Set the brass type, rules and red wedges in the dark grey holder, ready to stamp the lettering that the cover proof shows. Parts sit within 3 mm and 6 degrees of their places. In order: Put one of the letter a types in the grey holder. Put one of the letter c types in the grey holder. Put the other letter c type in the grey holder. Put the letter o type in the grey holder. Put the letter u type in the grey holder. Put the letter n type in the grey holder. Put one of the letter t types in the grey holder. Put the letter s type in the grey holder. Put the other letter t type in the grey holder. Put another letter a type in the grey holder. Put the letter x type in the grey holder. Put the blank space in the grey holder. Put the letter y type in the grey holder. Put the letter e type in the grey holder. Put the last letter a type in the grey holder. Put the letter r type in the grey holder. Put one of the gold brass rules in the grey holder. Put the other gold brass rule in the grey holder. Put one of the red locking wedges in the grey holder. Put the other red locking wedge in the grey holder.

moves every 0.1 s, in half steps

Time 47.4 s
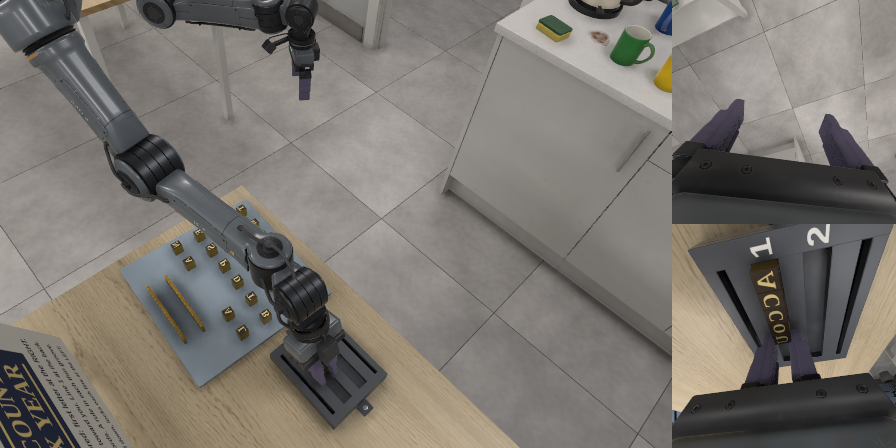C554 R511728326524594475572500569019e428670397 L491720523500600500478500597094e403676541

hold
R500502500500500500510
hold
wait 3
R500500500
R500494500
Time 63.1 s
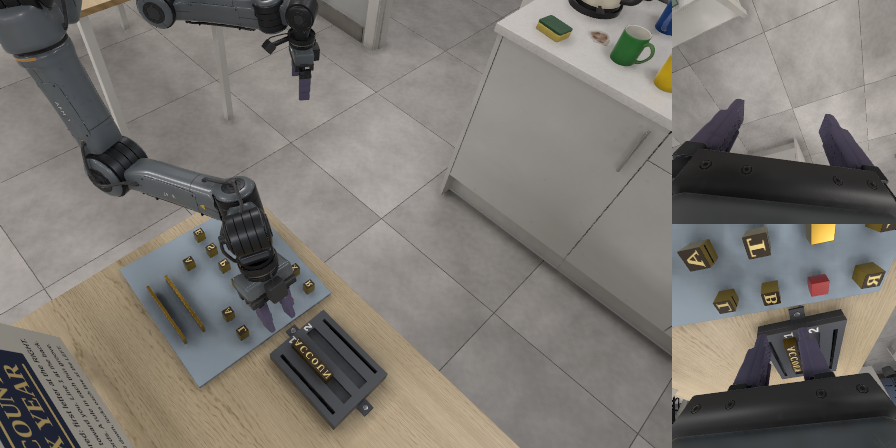C554 R486720350524593472576500565036e406686412 L491720523500600500478500597094e403676541

R436502566495502496500
R445504556495502496500
R457508543495504496500e445510517
R475512526e473508521
R490516514
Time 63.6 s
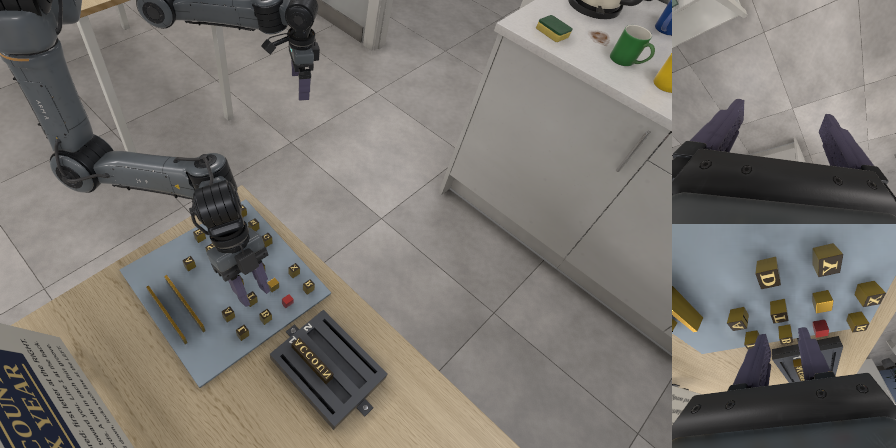C554 R475722362527591468577500564036e388690416 L491720523500600500478500597094e403676541

R497512503500500500500
hold
hold
R501500498
hold
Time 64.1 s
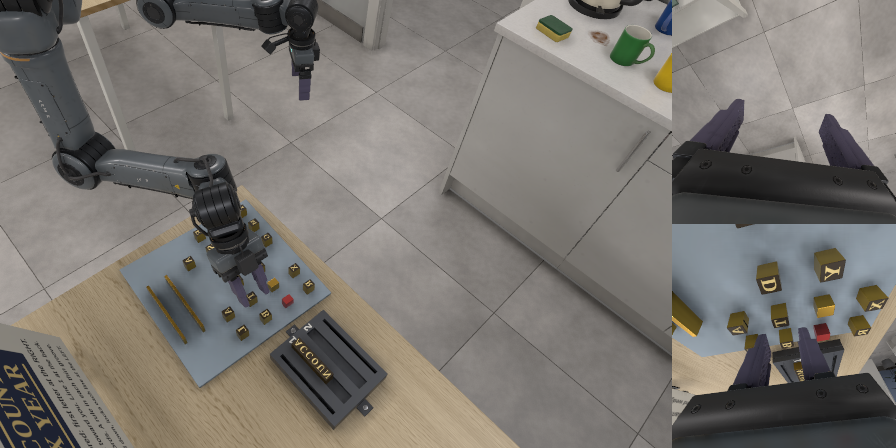C554 R475723362527591468577500564036e388691419 L491720523500600500478500597094e403676541

R500510500
R500526500
R499530502
R499524502
R500512500
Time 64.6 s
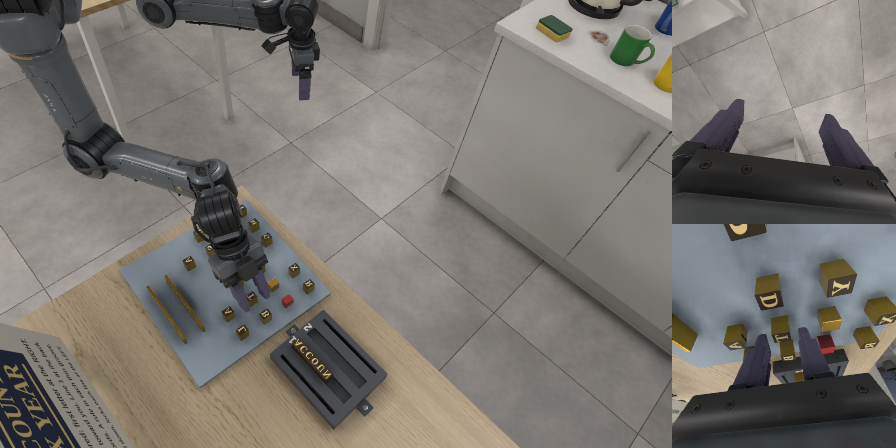C554 R475729362527591468577500564036e390691426 L491720523500600500478500597094e403676541

R500504500
hold
R498500499500500500475
hold
R500500500
hold
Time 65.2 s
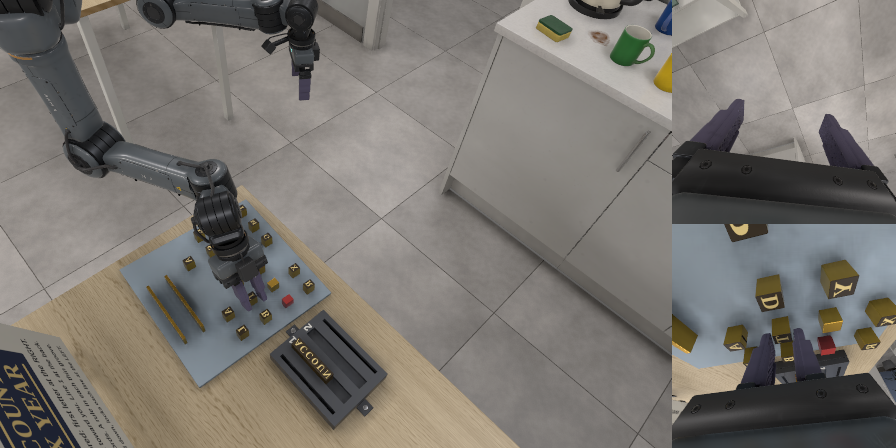C554 R475729362527591468577500564020e390691427 L491720523500600500478500597094e403676541

hold
hold
hold
R500490500
R502476499500498500500
R510458488501498498500
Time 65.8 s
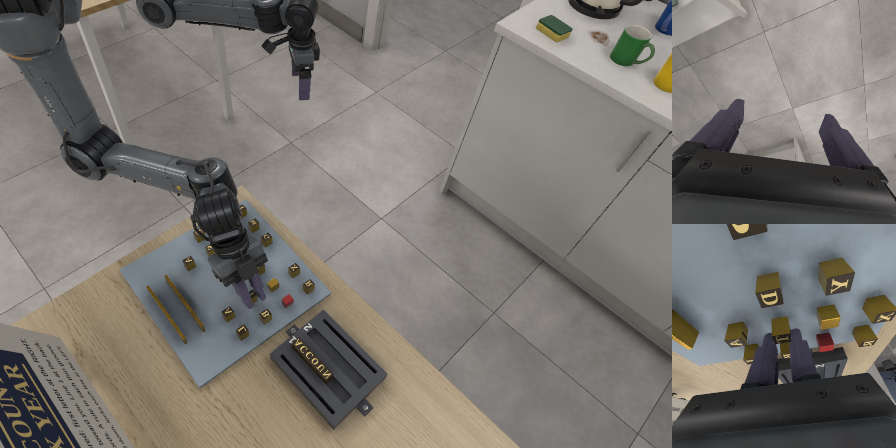C554 R475727362527591468577500564019e389691424 L491720523500600500478500597094e403676541

R522446475
R542452458502498499500
R559466438502496499500
R570478429503496497500
R572490428501498496500
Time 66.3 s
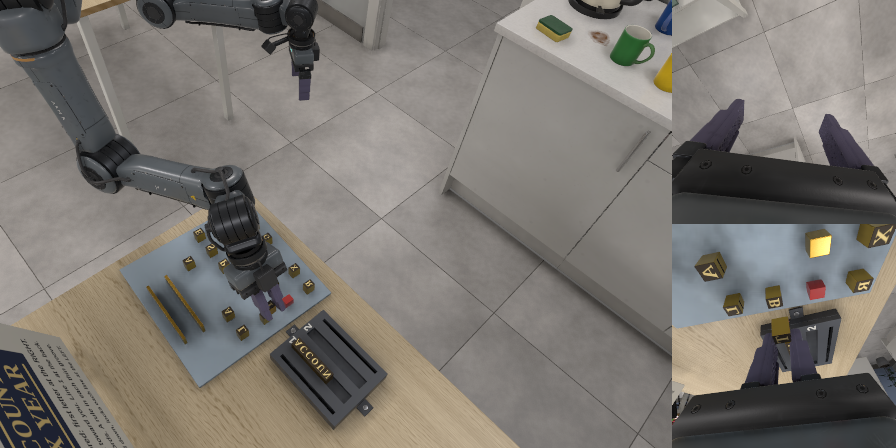C554 R487717349530591470575497566019e404687415 L491720523500600500478500597094e402676541

R571496425501498496500
R571500425501498496500
R571498424501498496500
R571498425501498498500
R570498427501498498500
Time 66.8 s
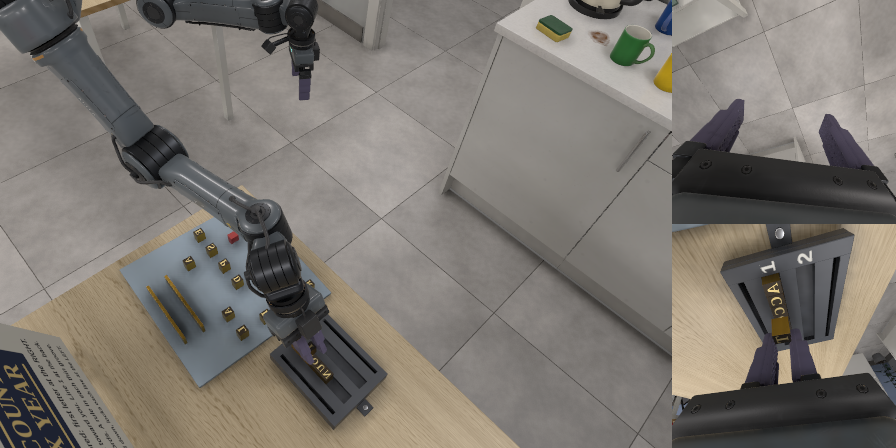C554 R507716329532591473574494567019e429674408 L491720523500600500478500597094e402676541

R567500431501498496500
R546514453501496496500
R518536482501496496500
R502542501
R499530504
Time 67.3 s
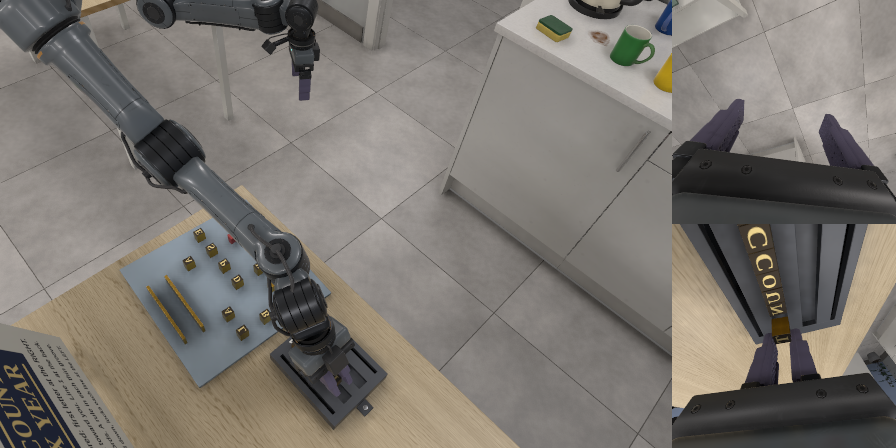C554 R517722319535590475572491569019e438662399 L491720523500600500478500597094e403676541

R502510501
hold
R500500500
hold
hold
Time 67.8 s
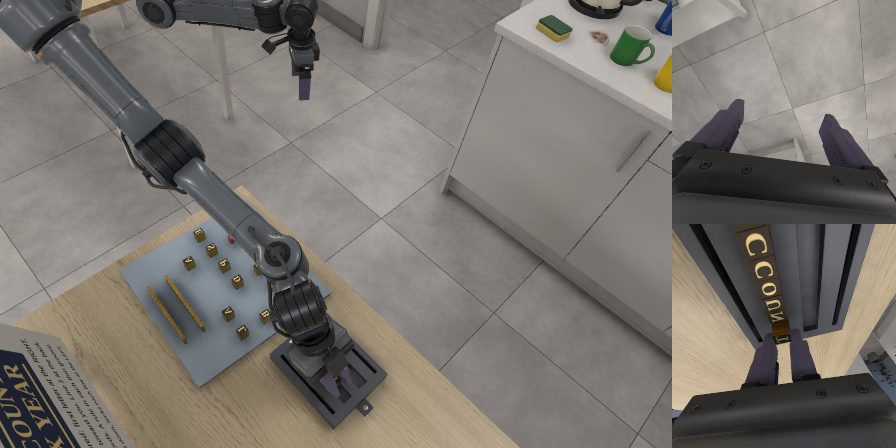C554 R517724319535590475572491569019e438663399 L491720523500600500478500597094e403676541

R500504500
R500508500
R498510499
R495506496
R494506498497500503500
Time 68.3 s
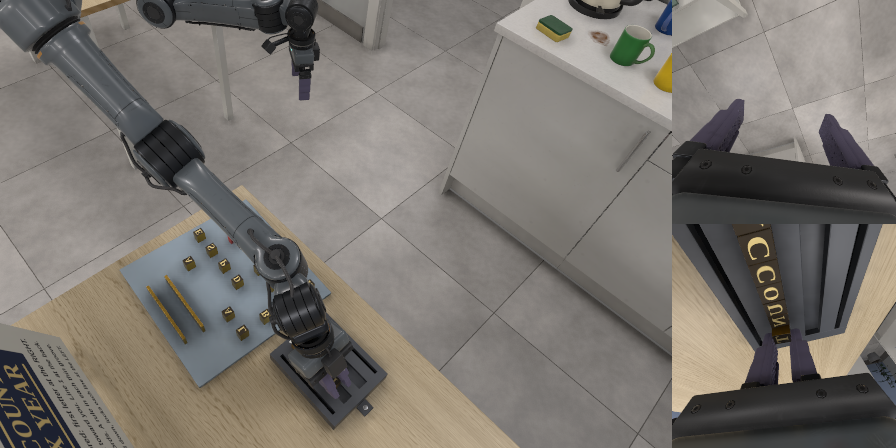C554 R517725319535590475572491569019e438663398 L491720523500600500478500597094e403676541

R498508501494500506500
R497510503491500508500
R497508503492500506500
R497508503494500505500
hold
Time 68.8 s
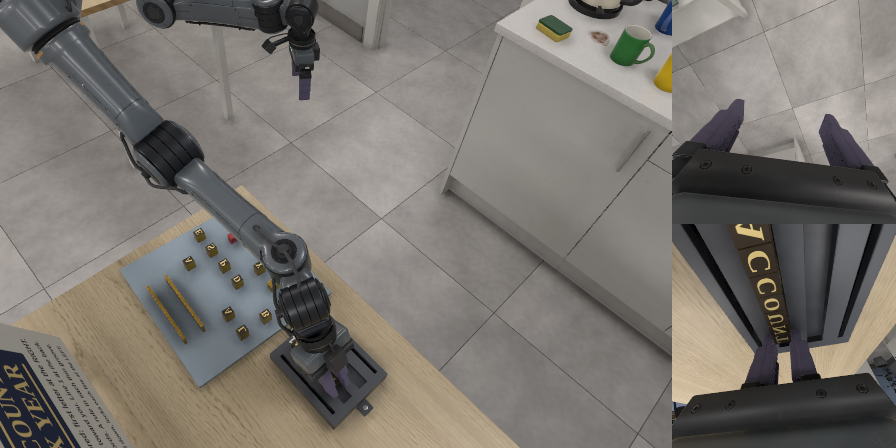C554 R516727320531590470572499569019e438664399 L491720523500600500478500597094e403676541

R500504500499500502500
hold
hold
R500500500
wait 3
R500500500500500500510
hold
hold
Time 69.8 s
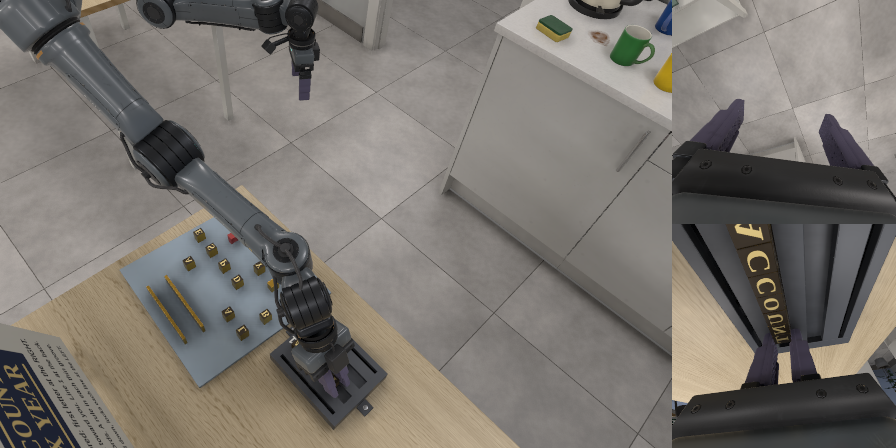C554 R516727320530590469572500569019e438663399 L491720523500600500478500597094e403676541

hold
hold
hold
R500498500
R500486500
R494472505
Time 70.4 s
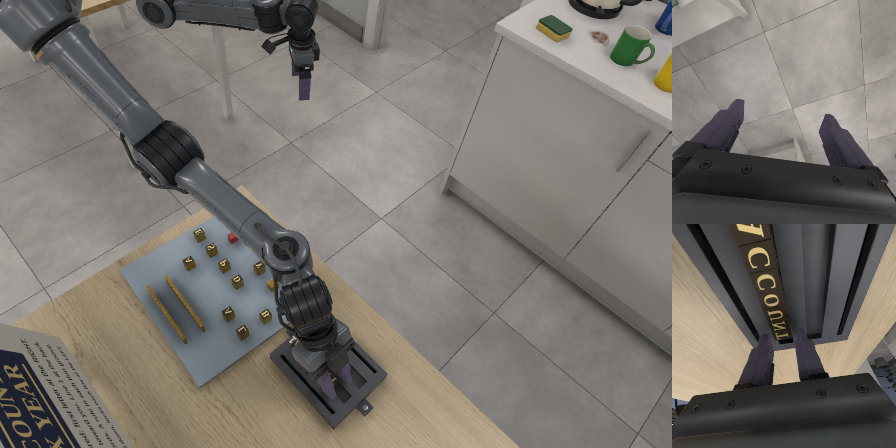C554 R516725320530590469572500569029e438663399 L491720523500600500478500597094e403676541

R478470523500502500500
R459476546498502499507
R442488568
R430498577499502498500
R428502578
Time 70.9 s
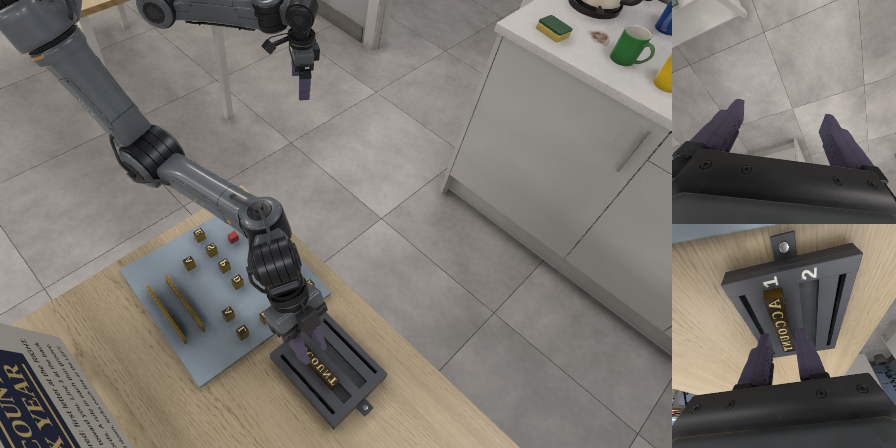C554 R504720333531589467573500568030e425678411 L491720523500600500478500597094e403676541

R426502580498502499500
R427502580
R427502580500502500500
R427502580500502500500
R426502580498502499500
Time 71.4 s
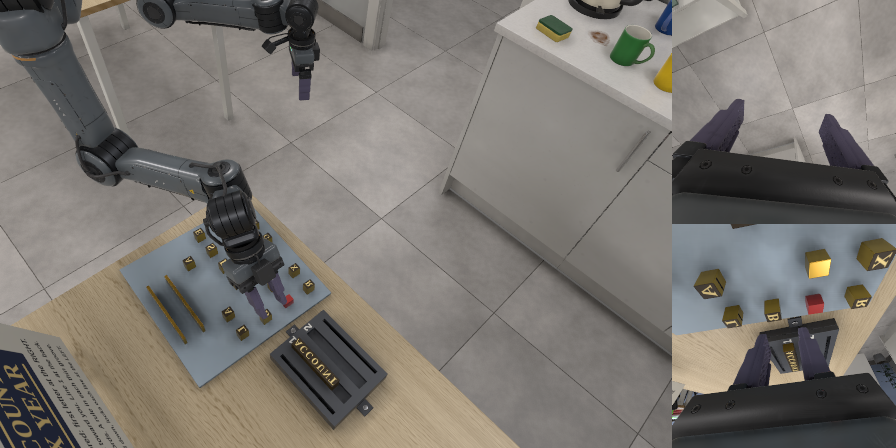C554 R484720355531589466574500567036e399690421 L491720523500600500478500597094e403676541

R426504580498502499500
R426504580500502500500
R428502578499502498500
R429500575
R437502571500502500500e411458387
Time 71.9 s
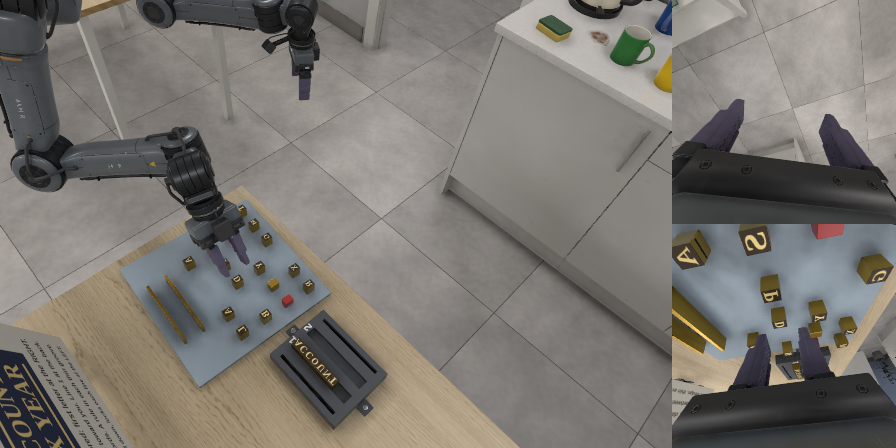C554 R464720376533587463575499566036e370689415 L491720523500600500478500597094e403676541

R443502562500502500500e432434345
R446504553498502499500e468422344
R456508549e501418360
R468512536e511440409
R482516518e494482479
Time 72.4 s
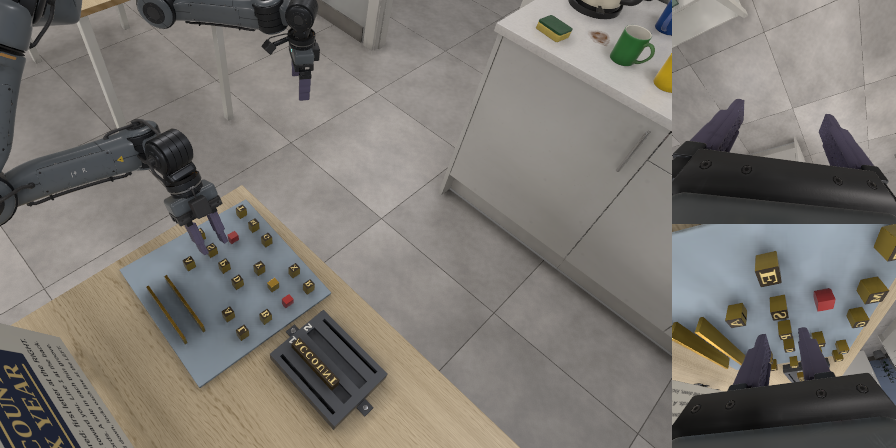C554 R451722390533586462576500565036e363671378 L491720523500600500478500597094e403677541

R494514506e482506519
R497508503e488506519
R500500500500500500500e498502506
Re502500501
hold
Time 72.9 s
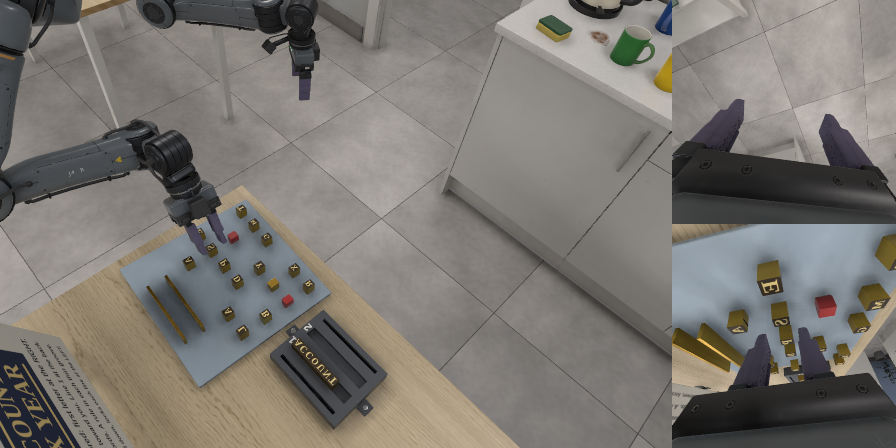C554 R450723391532587462577500564036e361672380 L491720523500600500478500597094e403676541

hold
R502514501e471522546
R502528499e450536583
R499532502e458528575
R500522500e474516553
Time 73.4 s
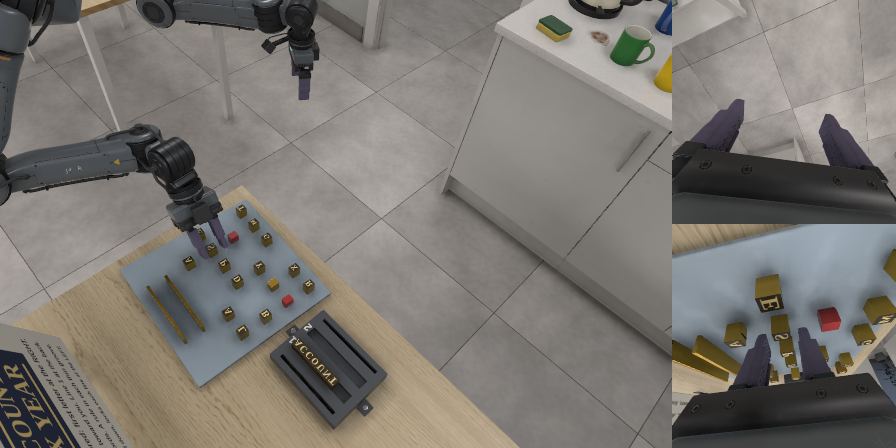C554 R450729391532587462577500564036e354677392 L491720523500600500478500597094e403676541

R501510496
R500502500
hold
R500500500500500500475
hold
hold
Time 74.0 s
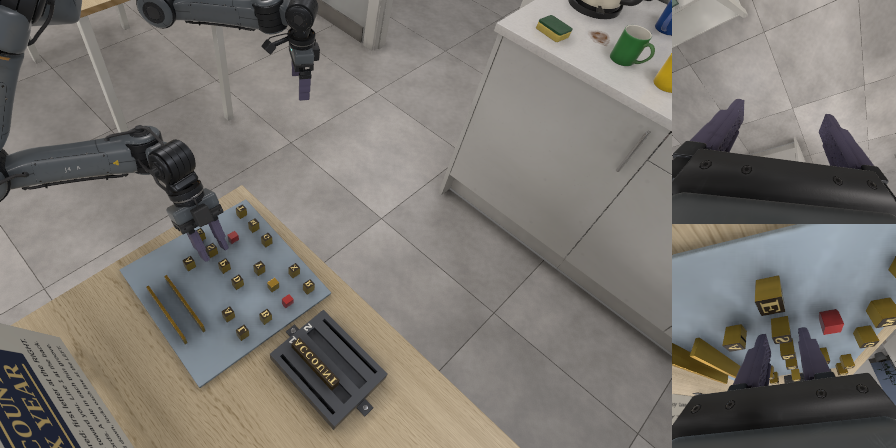C554 R451729391532587462577500564036e352678396 L491720523500600500478500597094e403676541

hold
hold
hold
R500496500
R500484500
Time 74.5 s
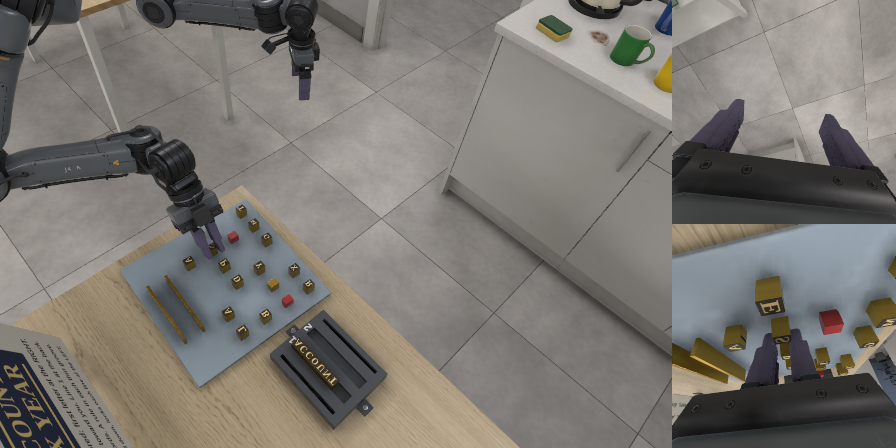C554 R450729391532587462577500564019e352678395 L491720523500600500478500597094e403676541

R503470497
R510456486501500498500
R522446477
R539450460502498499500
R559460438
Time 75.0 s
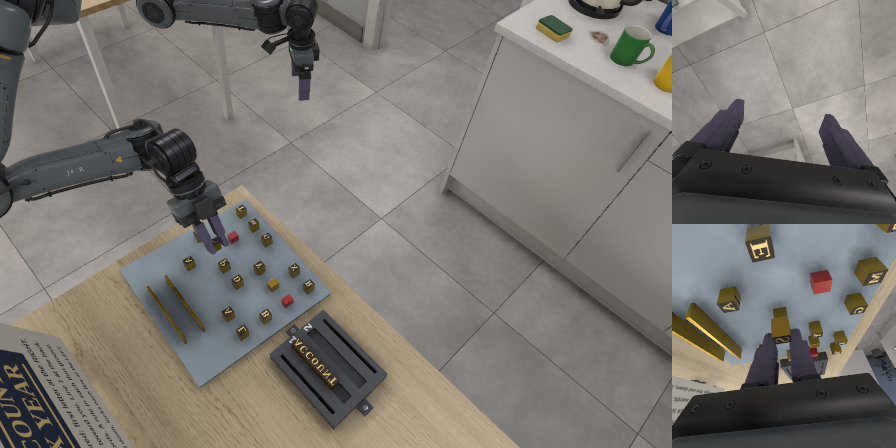C554 R456717385534586463576498565019e359676388 L491721522500600500478500597094e402676541

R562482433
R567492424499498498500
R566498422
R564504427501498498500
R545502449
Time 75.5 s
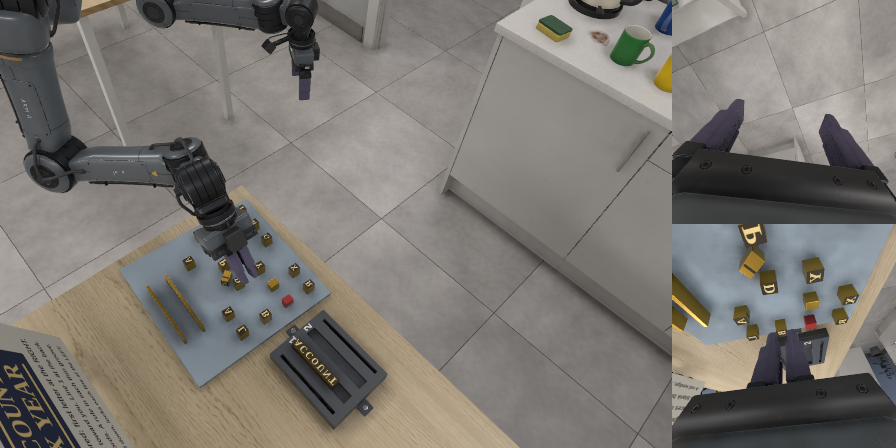C554 R472714368535587464575497566011e379690417 L491720523500600500478500597094e402676541

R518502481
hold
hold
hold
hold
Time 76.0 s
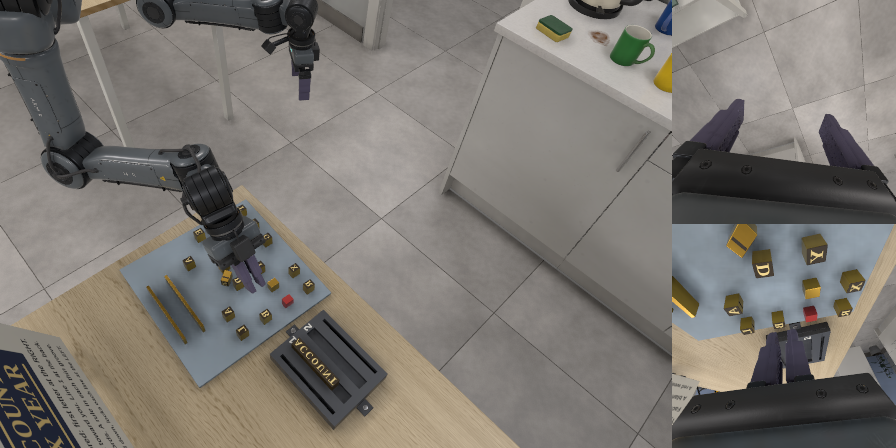C554 R476715363535586465575496566011e382691419 L491720523500600500478500597094e402676541

hold
R492500506502500501533
R481500515501500502500
R468502524505500506500
R457504531507502511500
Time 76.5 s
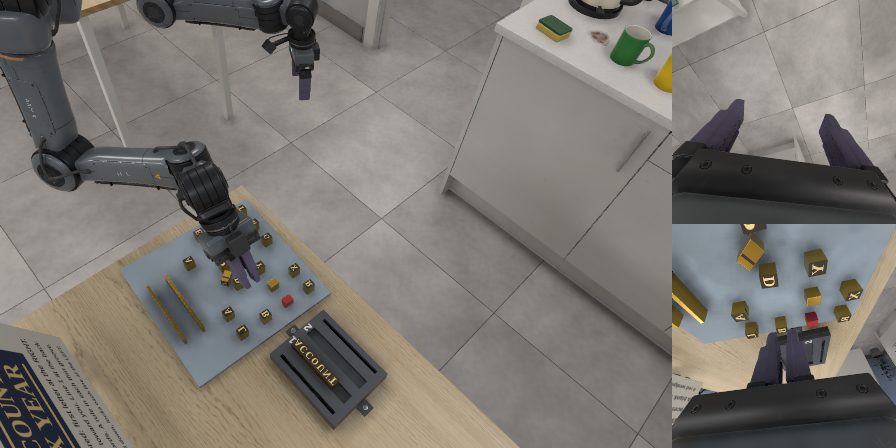C554 R472715366534588466575497566011e378690416 L491720523500600500478500597094e403676541

R451508537509502511500
R449514537509500511500
R459524531511502512500
R475528520509502511500
R489522509506500508500
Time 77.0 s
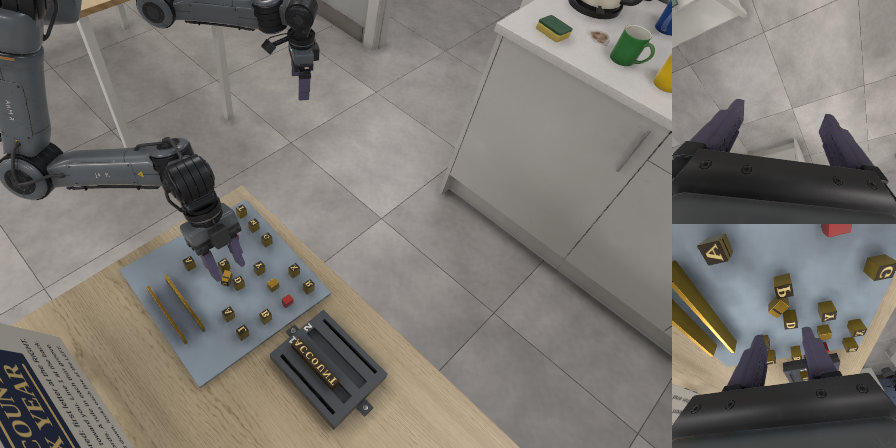C554 R461720375524593473576499565044e368687408 L491720523500600500478500597094e403676541

R497514503
hold
hold
hold
hold
hold
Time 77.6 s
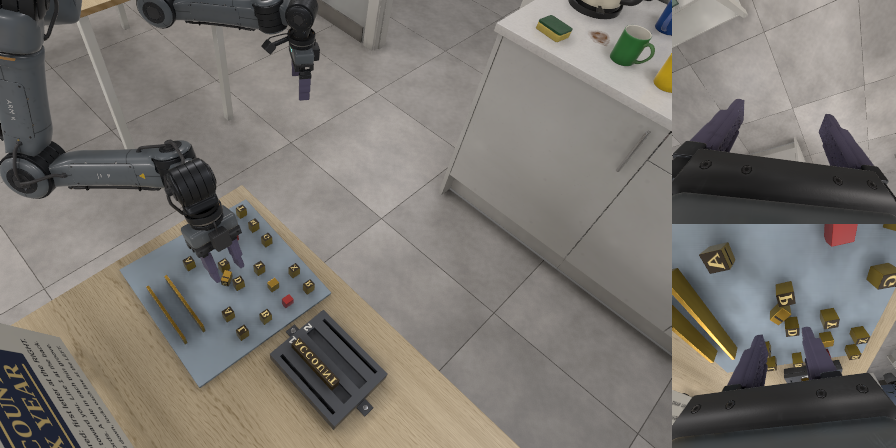C554 R460721375522594474576500565044e368688409 L491720523500600500478500597094e403676541

Re495502509
Re492504520
Re490504526
Re492504527
Re494504527
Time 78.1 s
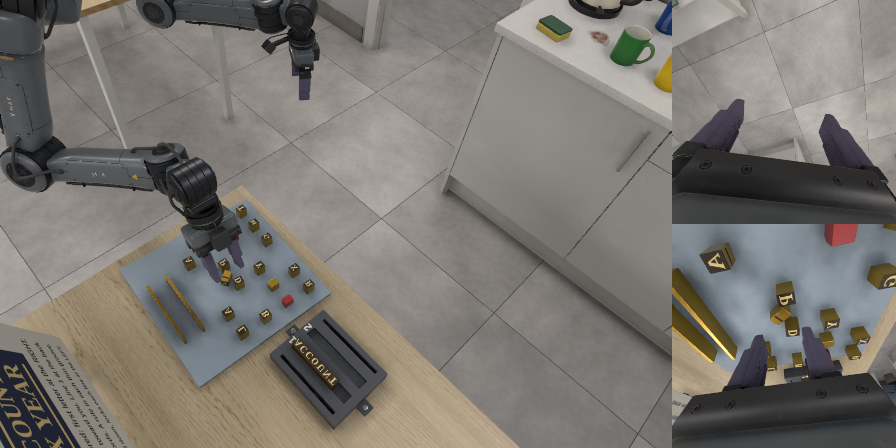C554 R460721375522594474576500565044e366688414 L491720523500600500478500597094e403676541

Re494502525
Re498504527
R498506501506494506500
R494514505516484515500e547514546
R496516507521480521500e561512541
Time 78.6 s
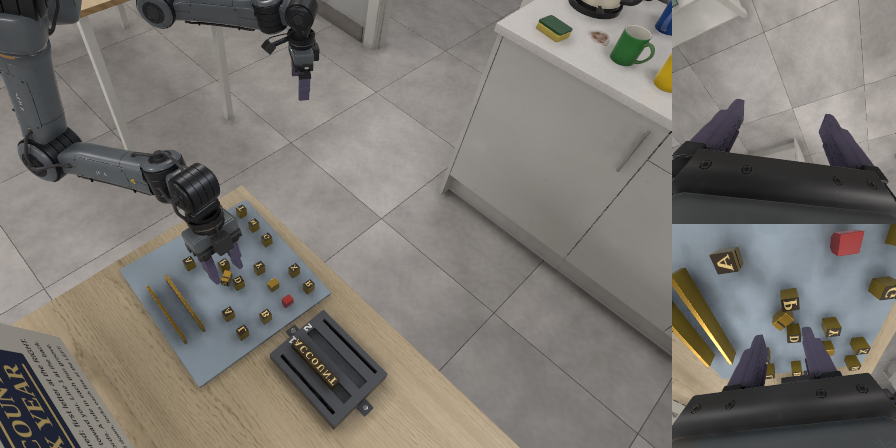C554 R459723376516597483571501570044e370690423 L491720523500600500478500597094e402676541

R498516508521480521500e556506521
R497516503513486512500e536502507
R498518501505494504500
R498520501
R500520500
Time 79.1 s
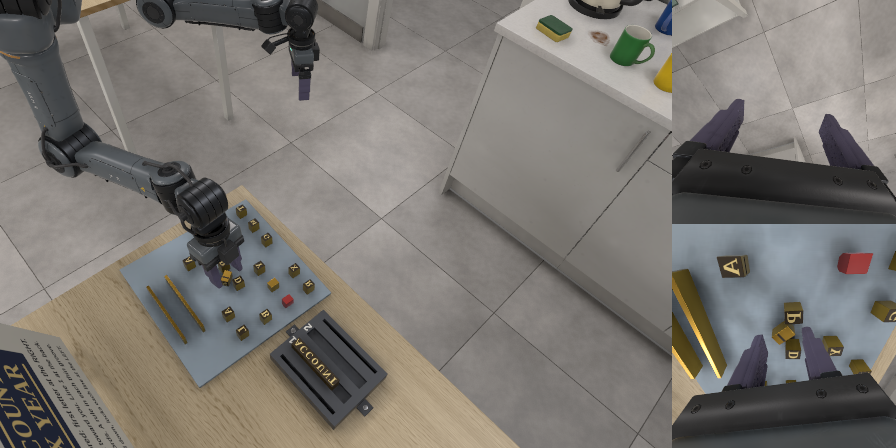C554 R459728377510599492565500576044e378691427 L491720523500600500478500597094e402676541

R501520498
R500518500
R499514502
R500510500
hold
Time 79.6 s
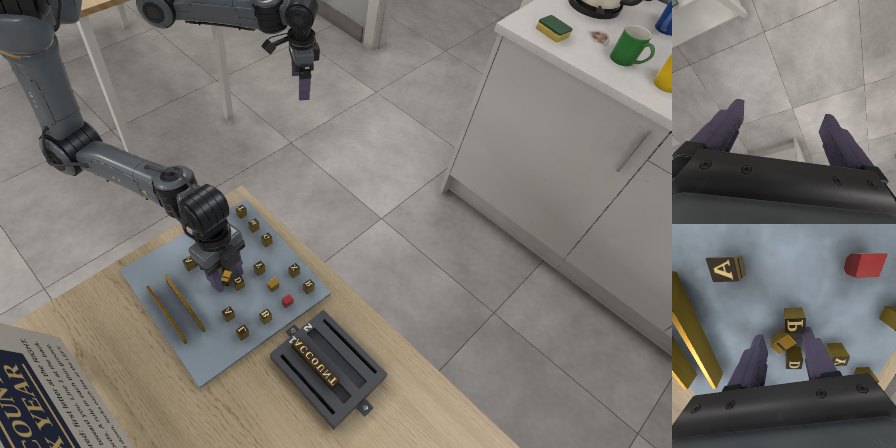C554 R459732376510599492565500576044e378691428 L491720523500600500478500597094e403676541

hold
R500500500500500500473
hold
hold
hold
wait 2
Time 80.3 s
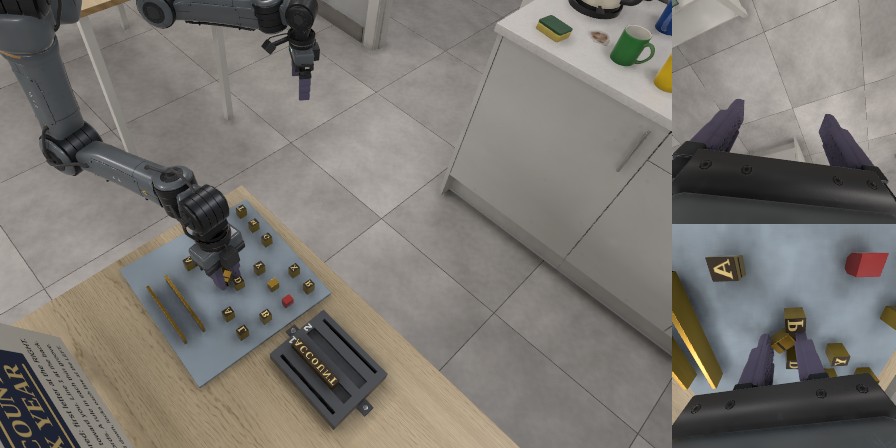C554 R459732376510599492565500576029e378691428 L491720523500600500478500597094e403676541

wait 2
R498496499
R497492497
R490490493
R485492487
R480496483
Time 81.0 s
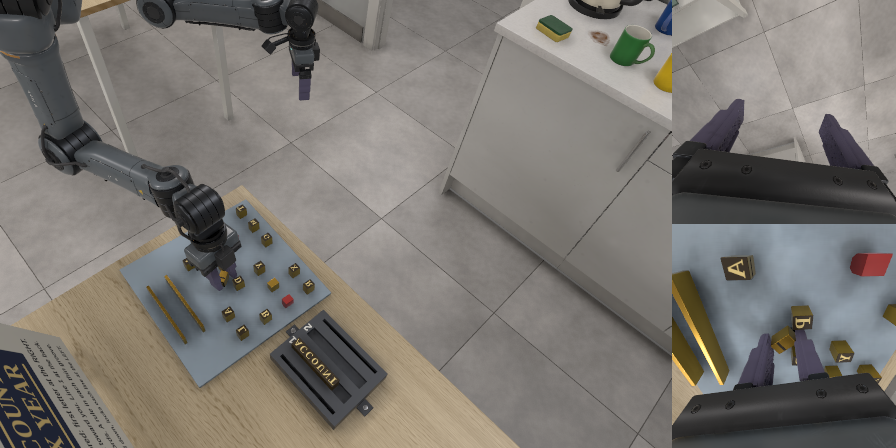C554 R457731375510599492565500576029e377691428 L491720523500600500478500597094e403676541

R478498483499502502500
R481498486499508502500
R485498487500516500500
R488500490500524500500
R492500493500530500500
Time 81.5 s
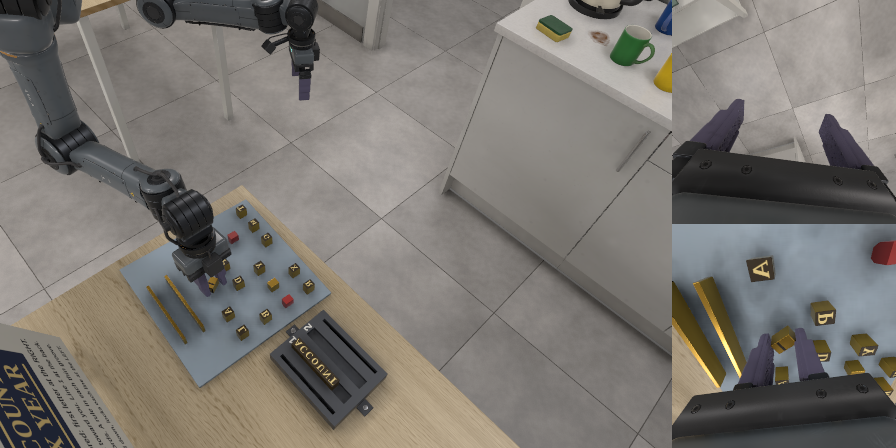C554 R452730371509599491571500570029e376691428 L491720523500600500478500597094e403676541

R493500496500536500500
R493500496500538500500
R495500496500538500500
R497500497500538500500
R499498498500538500500
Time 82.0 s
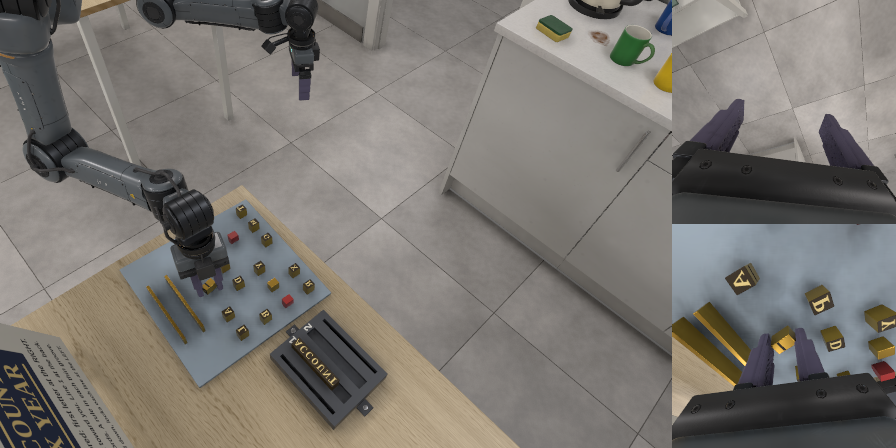C554 R451730370504599488592500538029e372691422 L491720523500600500478500597094e403676541

R498498499500536500500
R498500499500536500500
R498500499500538500500
R500500500500538500500
R500500500500538500500
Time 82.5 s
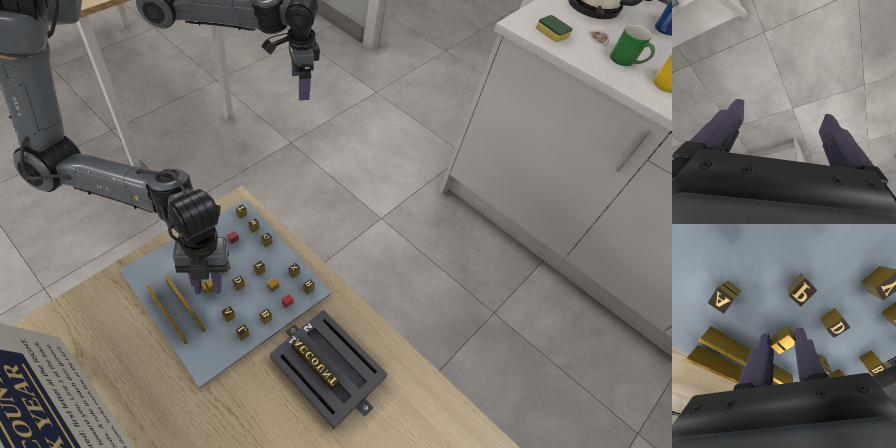C554 R450730370500599487600500503029e371689415 L491720523500600500478500597094e403676541

R498500499500538500500
R498498499500538500500
R499500502500538500500
R500502500500538500500
R500502500500538500500
